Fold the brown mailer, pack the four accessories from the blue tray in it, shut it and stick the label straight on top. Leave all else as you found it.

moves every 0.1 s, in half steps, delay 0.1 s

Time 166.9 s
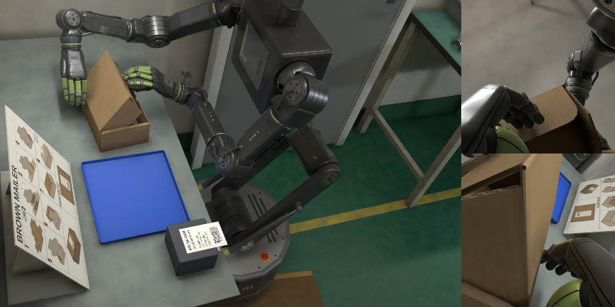C547 R436808574494600498534500406093t515493624i522601625m504601625r488601622l472601604e494778620 L476797579404528491527595513047t515484624i521423625m504421625r488414621l473419609e564808512

Lr499510500
Lr499509500
hold
R504502499 L500504494501500499500r500505500
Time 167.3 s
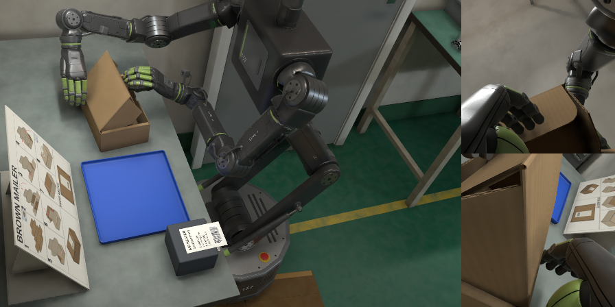C547 R436808574494600498535500406093t515493624i521601625m504601625r487601622l472601604e494778620 L476797579404528491527595513047t515484624i521423625m504422625r487422621l473419609e564808512

R506502500
Ri500500501 Lr500502500
hold
Lr500501500
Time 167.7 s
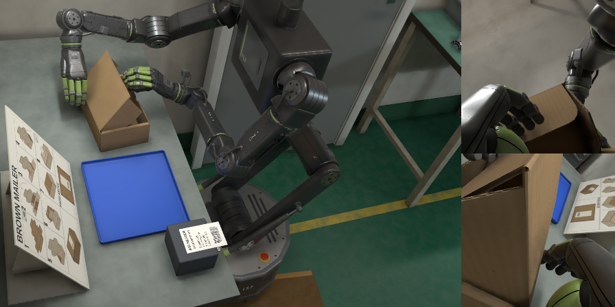C547 R437808574494600498534500406093t515493624i521602625m504601625r487601622l472601604e494778621 L476797579405529491527595513047t515484624i521423625m504422625r487423621l473419609e564808512

Lr500500501
L501496496504500493500e477490534
L501488496509500483500r500499500e469486531
Ri501498500 L501480496513500476500e464482529
L501478496513502473500r499498500e464480532
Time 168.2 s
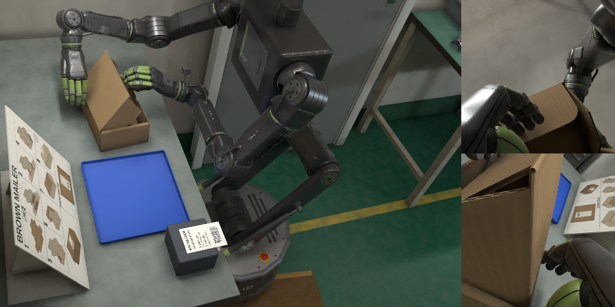C547 R437808574494600498534500406093t515493624i520602625m504601625r487601622l472601604e494779621 L476796579406534492533593516047t515484624i521423625m504422625r488423622l473419609e562807512

Ri501498500 L501482496512502477500r499498500e466480534
L501488496510500482500e470482535
R504482499 L501492496507500487500r500498500e474484537
R503448500
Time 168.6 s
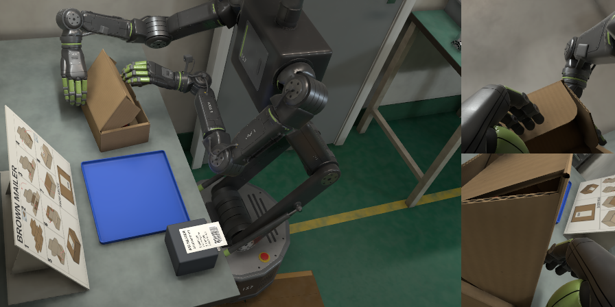C547 R437808574494600498534500406092t515493624i520600625m504601625r488601622l472601604e494778621 L476792579414551496549584524047t515484624i521423625m504422625r487421621l473419609e557804510

R508422503
R525418509i501501500e490474552
R539424515500502500500i500501500e495476578
R549430522e502474591
